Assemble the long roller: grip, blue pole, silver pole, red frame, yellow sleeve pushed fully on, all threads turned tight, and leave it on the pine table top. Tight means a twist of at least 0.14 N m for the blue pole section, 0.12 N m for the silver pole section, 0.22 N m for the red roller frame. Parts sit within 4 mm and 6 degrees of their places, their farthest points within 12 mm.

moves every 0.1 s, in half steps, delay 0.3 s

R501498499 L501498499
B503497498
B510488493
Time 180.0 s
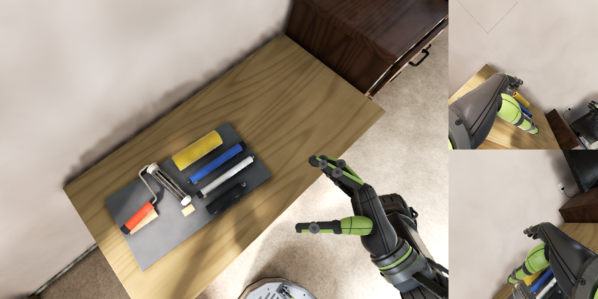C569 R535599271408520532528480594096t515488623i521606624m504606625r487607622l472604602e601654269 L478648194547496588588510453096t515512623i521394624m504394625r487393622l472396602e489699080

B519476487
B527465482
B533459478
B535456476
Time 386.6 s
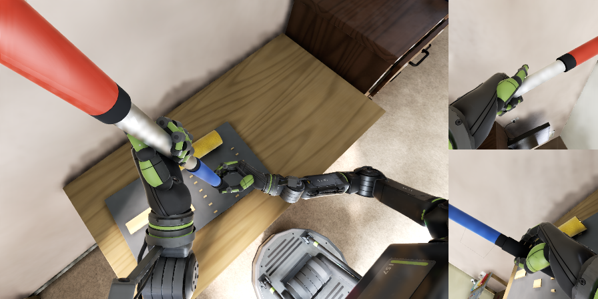C569 R494669295409496460460488591027t515524625i521566625m504566624r488565621l472564609e620696300 L487561289560455566576505435000t564404579i521468569m505469559r489470552l472461566e481604169

R500502503495474496500 L518496496502522504500e509472502
R502502504496470495500 L525498493502528507500e518448499
R504498505498470496500t503536484i499480494l501497499 L520496493500528507500
R502498507497474498500t502532485i499476492m500490497r500497499l501493498 L512500494498524506500
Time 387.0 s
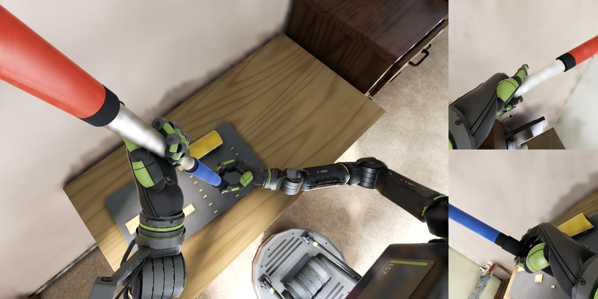C569 R494669294414496449450491586025t516525624i521566624m505565624r488564621l472565609e620691307 L486561287565453560571506429000t564403578i521468568m505469559r489470552l472460566e478612172

R501496506497482498500t501522490m500494498r500498500 L508500496496516505500
R502496504497490498500t501522490m500495498 L507500498494510505500
R503496502498494499500t502523490i498481493r500498500l500496500
Rt502525489m500498500r500498500
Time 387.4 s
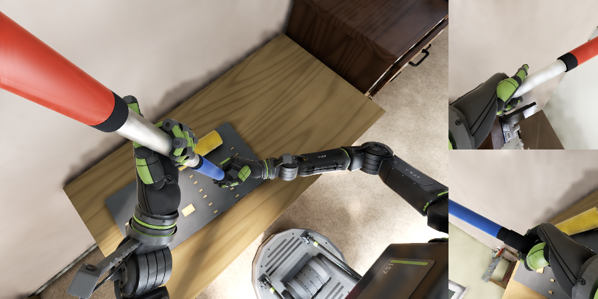C569 R494670294426497433433494574004t517541620i521562624m505558623r488561620l473564609e620681316 L489560285576452545556512418000t565404578i521468568m505469558r489470552l472461566e480605172

Ri499481493m500498500l501496500
hold
Rt503526488m500498499r500498500l502495499
hold
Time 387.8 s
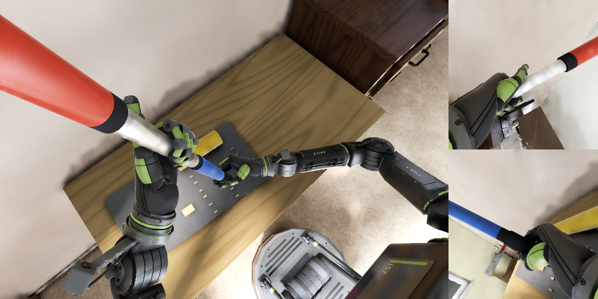C569 R494670294430497429429496570002t515539621i520560623m505553621r488558620l472561609e620677318 L489560285578452541552513416000t565404578i521468568m505469558r489470552l472461566e480605173

Rt501515494i498490497m500499500r500499500l500497499
Rt500502499i500499500m500501500r500501500l499500500
Rt500498500i500502500m500503500r500504500l500503500
Rt500497500i501503500m500505500r500506500l499504500
Rt500492501i500509501m500513502r500511501l500512500
Rt499475502i500525501m500523504r500523501l498521501
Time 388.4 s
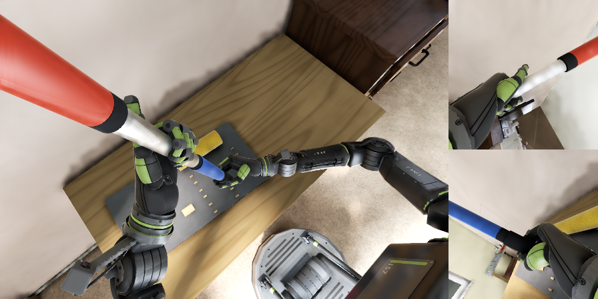C569 R494670295430497429429496570004t516537622i521560624m505552621r488556620l473560609e620677318 L489560285578452541552513416000t565404578i521468568m505469558r489470552l472461566e480605173

Rt500460500i499533501m500528504r500530501l500528499
Rt500461497i499521500m500521502l500519498
Rt500484499m500517500r500513500l502508498
Rt501502501l501504498
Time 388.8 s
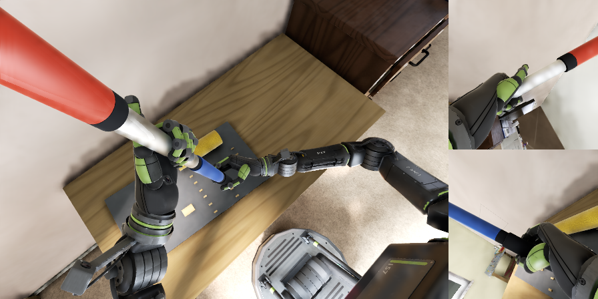C569 R494670295430497429429496570030t515525624i522573625m505566624r488570621l472574609e620677318 L489561285578453541552512416000t565403578i521468568m505469558r489470551l472461566e480604173

Rt500508502m500506500l500503499
hold
hold
Ri500501500
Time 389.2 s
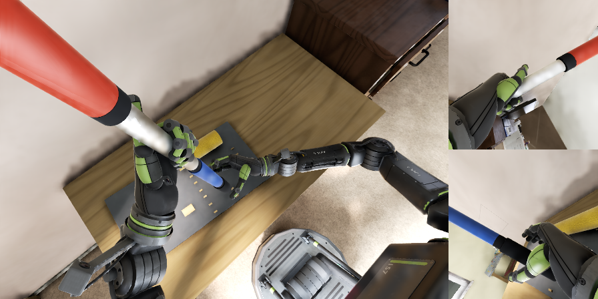C569 R494670295430497429429496570084t515494624i521594625m504592625r487594622l473593607e620677318 L490561285578454542552511415000t564403578i521468568m505469558r489470551l472461566e481603172

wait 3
L506496499500500503500
R511498505t500503500i500499500r500499500l500499501
R523498519t500510501i500495501m500498500
R536498536503500500500t500504500i500498500m500499499
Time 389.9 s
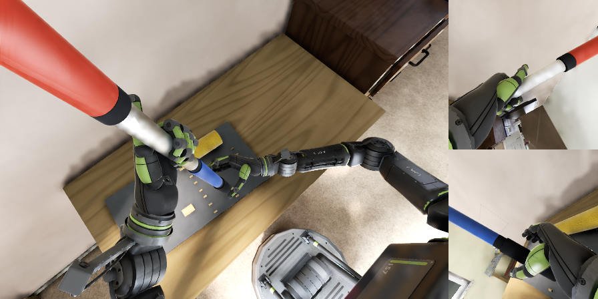C569 R494670295430497429429496570080t515499624i521594625m504594626r487594622l472596607e620677318 L490561285578455542552511415000t564403578i521468568m505469558r489470551l472461566e481603172

R545500550507502498500t500510500i500494500m500496499
R537500554513504492500t500496499i500501499m499500500 L510492500498498503500
R512500544521508485500 L516488499497494508500
R491500533527510483500i500503500 L522482497496490512500
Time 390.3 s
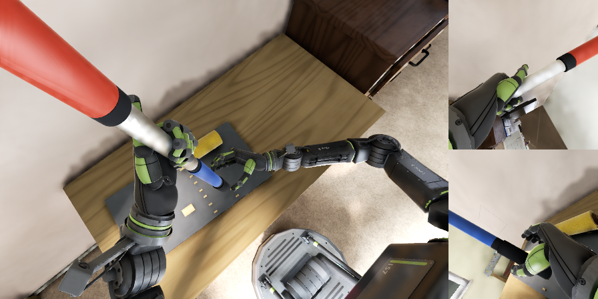C569 R499670300430498429429496570071t515505625i521591626m504592625r487593622l473593608e624676320 L490561285579455542552511415000t564403578i521468568m505469558r489470551l472461566e481603173

R481500526529512481500t500497500 L528478496493484517500
R479500525530512480500 L534478498490480520500
R479500522531512481500e469426515 L539482504489478525500
R479500522531512481500e464432508 L540488510488476526500e523462489
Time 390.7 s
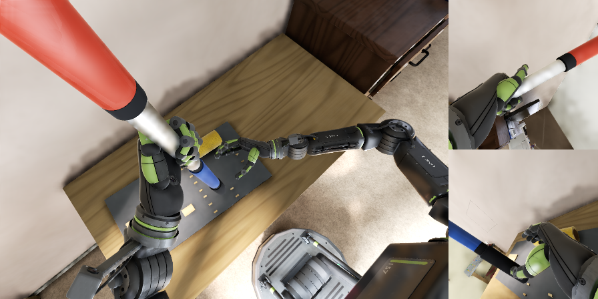C569 R500671310426517435433491574075t515502624i521592625m504592625r487593622l473593608e628664327 L493559285578460548556512418000t564403578i521468568m505469558r489470551l472461566e481602171

R479502522530512480500e460428503 L537496514488476526500e523464492
R479502525529512481500e458428499 L530506520489476525500e517472500
R478500523529512481500 L528514523489474525500
R477500521530512480500 L524526528489474525500e491506518
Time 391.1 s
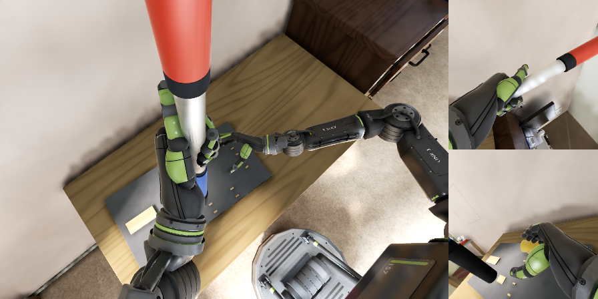C569 R495673316425542449438483577076t515501624i521592626m503592625r487593622l473593608e621648330 L500557287574478563567516428000t564403578i521468568m505469558r489470551l472461566e485595167

R477500521531512481500 L520536530488476526500
R477502521531512481500 L512548534487476525500
R477502521529512481500 L508554536487476525500
R477500521529512481500 L503562537489476525500
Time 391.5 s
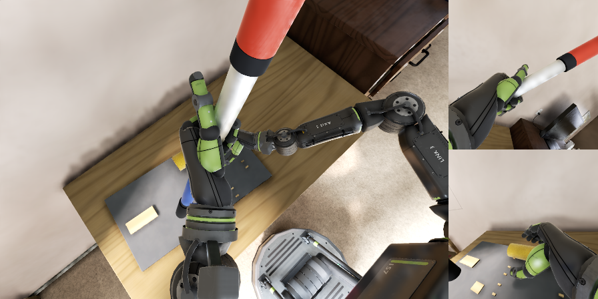C569 R490674321428560464442476578076t515501624i521592626m503592625r487593622l473593608e612632329 L504561292564493576576523439000t564403578i521468568m505469558r489470551l472461566e486593169

R477502521531512481500 L496570539489476525500
R476502519531512481500e446480465 L489576542489476525500e491514543
R476502519529512481500e452500470 L483578540489478522500e495512544
R476504519529510481500e454516471 L481574536490480520500e495514541
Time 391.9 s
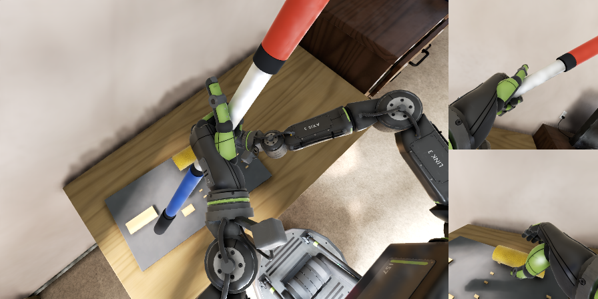C569 R484676327437577489445466576076t515501624i521592626m503592625r487593622l473593608e600622323 L504577302546513588581533452000t564403578i521468568m505469558r489470551l472461566e482598176

R477506518529510481500e454522471 L480564530490482517500e496514536
R481514516526510485500e460534473 L483550523492486514500e496514529
R487534511517508490500e469552482 L488534516495492511500e493522522
R494544505511504495500e479552487 L493518510495494506500e493522517
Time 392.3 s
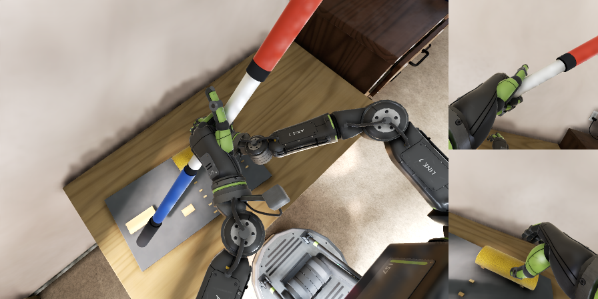C569 R479678333450586512445457572076t515501624i521592626m503592625r487593622l473593608e590620317 L498595311528525593583543463000t564403578i521468568m505469558r489470551l472461566e480602185

R500538503506502499500 L499508504e497510510
R503524500 Le500500503
R504510498500500500500 L506496499
R504502498
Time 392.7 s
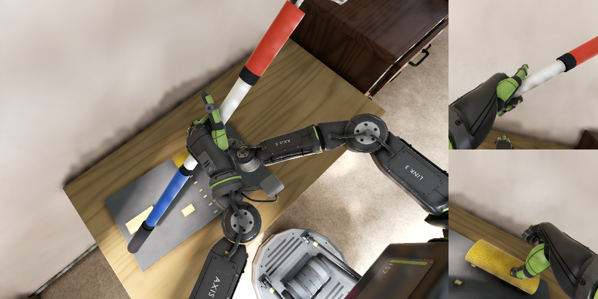C569 R476685336457587524445453569076t515501624i521592626m503592625r487593622l473593608e583629313 L494603314521529593582547467000t564403578i521468568m505469558r489470551l472461566e479607190

hold
hold
hold
hold
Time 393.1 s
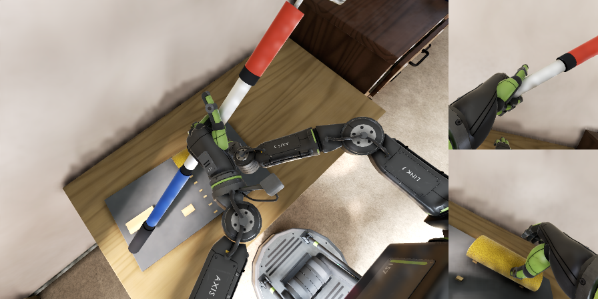C569 R476689336457587525445453569076t515501624i521592626m503592625r487593622l473593608e582632312 L495603314521529593582547467000t564403578i521468568m505469558r489470551l472461566e479608191

R504510498
R505524496500502503500
R502532497
R503532500499500502500
R503530500
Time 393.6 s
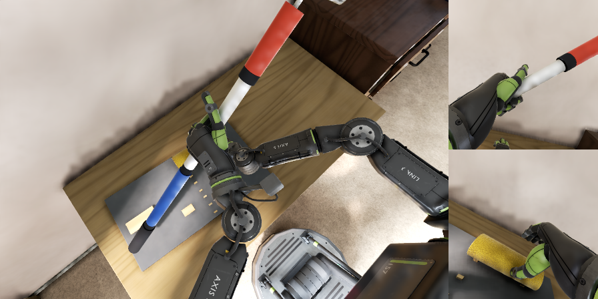C569 R476691335457587525445453569076t515501624i521592626m503592625r487593622l473593608e582633312 L494603314521529593582546467000t564403578i521468568m505469558r489470551l472461566e479608191

R504530498t500506500i500496500m501495500r500496500l500495501
R504524498
R504518498t500505500i500496500m500495500r500496500l500495501
R503508500t500505500i500496500m500495500r500496500l499499499
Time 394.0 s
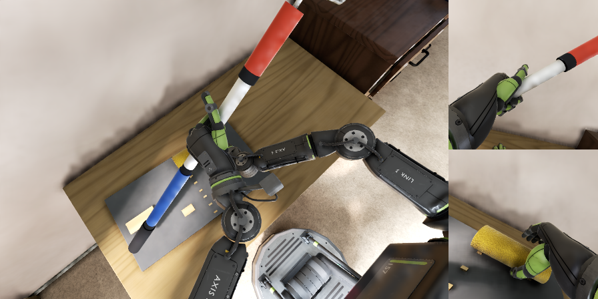C569 R476698336456586525446453570076t515501624i521592626m504592625r487593622l473593608e582638311 L494603314521529593582546467000t564403578i521468568m505469558r489470551l472461566e479608191

Rt500505500i500496500m500495500r500495500l499502499
Rt500505500i500496500m500495500r500495500l499507498
Rt500505500i500495500m500495500r500495500
Rt499500500i500500499m500499500r500494500l499507498
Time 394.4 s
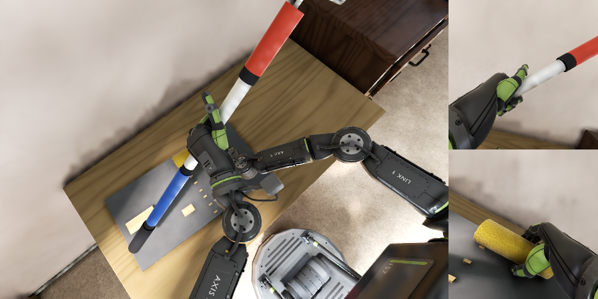C569 R476702335456586525446453570062t515508624i521586626m504585625r488588622l474583611e581642310 L494603314521529593582546467000t564403578i521468568m505469558r489470551l472461566e479608191

Rt500513499i500494500m500497499l499503499
Rt502527495i499487499m500493498
Rt503537491i499482498m500490498r500496499l499500500
Rr500495499
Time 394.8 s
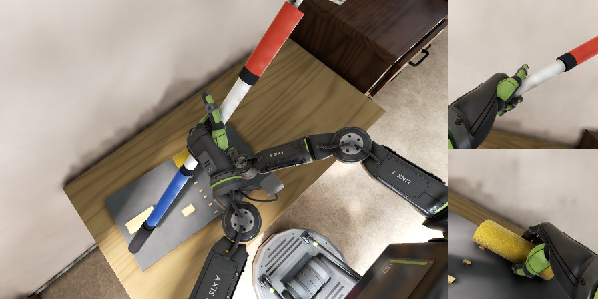C569 R476702335456586525446453570058t515510624i521584625m504583626r488582622l473589609e581642310 L494603314521529593582546467000t564403578i521468568m505469558r489470551l472461566e479608191

Rt502536491i500479497m500487498
hold
hold
R503478500
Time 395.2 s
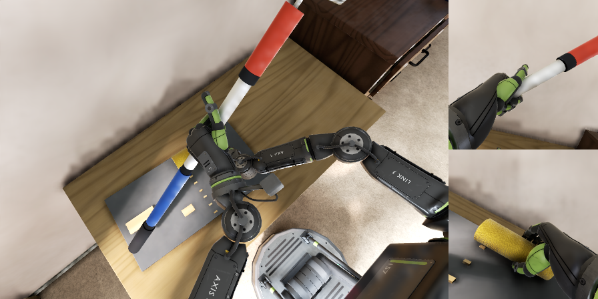C569 R476702335456586525446453570054t516514624i520584625m504583625r487582622l473587610e581642310 L494603314521529593582546467000t564403578i521468568m505469558r489470551l472461566e479608191

R503458500
R507434500502500501500
R513422502506496499500e515448516 Le502496501
R530420510512492497500e529438524
R549430514521486495500t500536490
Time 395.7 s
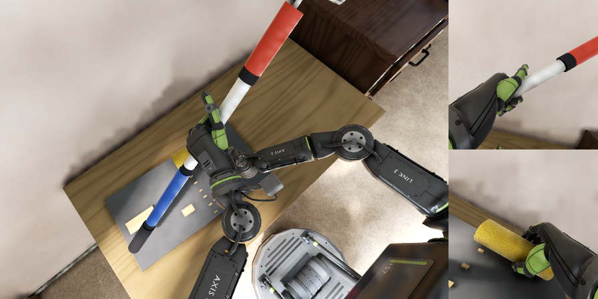C569 R476698335456586525446453570054t516513624i521583625m503582625r487581621l473587610e582639311 L494603314521529593582546467000t564403578i521468568m505469558r489470551l472461566e479608191

R561444518528482493500e565466543
R565456520529480491500e566482541
R562462521528480493500e567478534
R562462521529480494500e564470527
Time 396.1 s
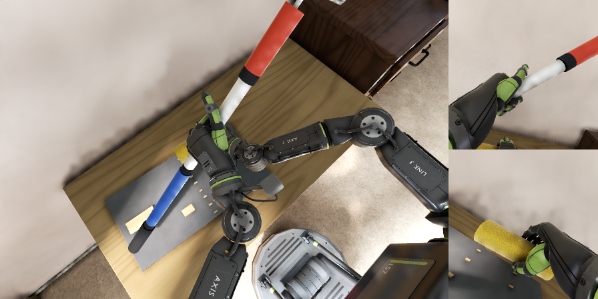C569 R482682337456585530441447561054t516513624i521583625m503582625r487581621l473587610e589627317 L494603314521529593582546467000t564403578i521468568m505469558r489470551l472461566e479607191

R563462519530480492500e567472524
R563462519529480491500e567470520
R565464520528480493500e568472515
R565462520528480493500
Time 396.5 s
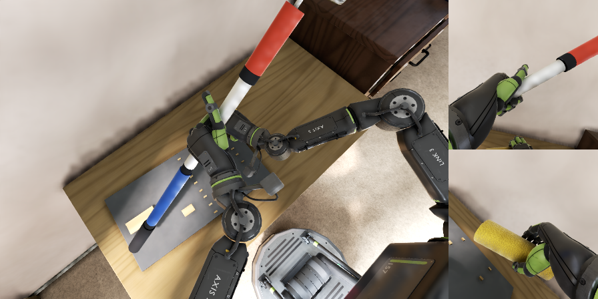C569 R494674342456580541431441542054t515513624i521583625m503582625r487581621l473587610e605621325 L495603314521529593582546467000t564403578i521468568m505469558r489470551l472461566e479608191

R565464520529480491500
R562462521530480492500
R562462521529480494500
R565464520528480493500e576488498
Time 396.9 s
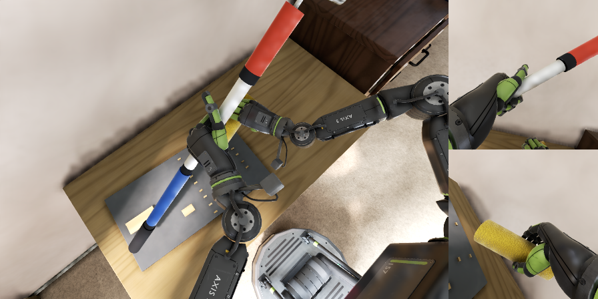C569 R509664347453571552422438513054t515513624i521583625m503582625r487581621l473587610e621615329 L495603314521529593582546467000t564403578i521468568m505469558r489470551l472461566e479608191

R565464520529480491500
R562462521529480491500
R562464521528480493500
R562462521529480494500 L501500498498500503500
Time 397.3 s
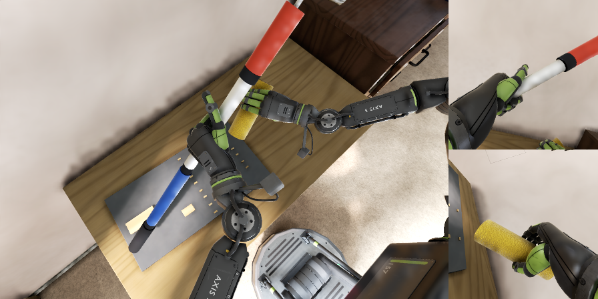C569 R523656352448561560419443487054t515513624i521583625m503582625r487581621l473587610e639612330 L495603314521529593582547467000t564403578i521468568m505469558r489470551l472461566e479608191

R562462521529480494500 L500514497495500506500
R562462521528480493500 L497530498493498512500e499504502
R562462521528480493500 L492550497490496517500e496512505
R562462521530480492500 L491564498489496522500e494522505
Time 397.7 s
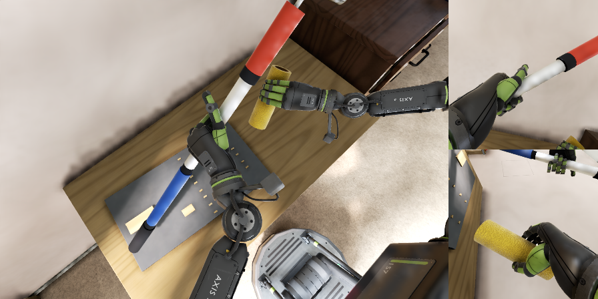C569 R536648357441550564420453463054t515513624i521583625m503582625r487581621l473587610e656614328 L495604315521530593582547467000t564403578i521468568m505469558r489470551l472461566e478608191

R562464521530480492500 L488578499487498525500e494526508
R562464521528480493500 L487588501487498528500e495528511
R562462521528480493500t499536490m501488497r501495500 L486590499486496529500e495528514
R562460521529480494500e524518488 L488592499486496529500e497528518
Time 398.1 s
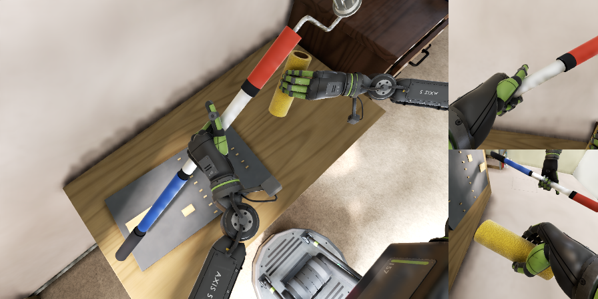C569 R550640362434539564425469442054t515513624i521583625m503582625r487581621l473587610e671623324 L493615315514537592577555466000t564403578i521468568m505469558r489470551l472461566e477612191

R559462518529482494500 L488590499486496529500e497530518
R553468516525484493500 L487590501486496529500e497532518
R542470514521486495500 L487590501487496528500e499532522
R531476508515488496500 L487594501486496529500e501530526
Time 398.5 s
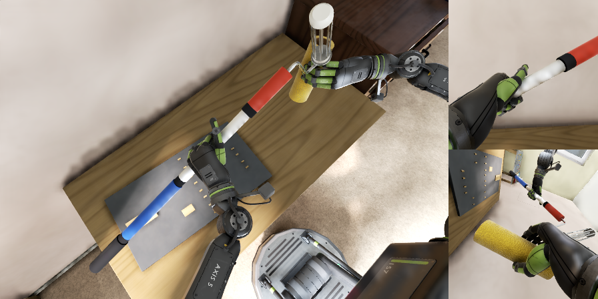C569 R563632368426528561434488426054t514513624i521583625m504582625r488582622l473587610e679629321 L489636315503547588565566462000t564403578i521468568m505469558r489470551l472461566e476619194

R518486503510494497500 L486592499486496529500e503530527
Rt502536491 L488592499485496531500e507532535
L488590499484496528500e508534536
R496498495e499500502 L490584500487496525500e508536533
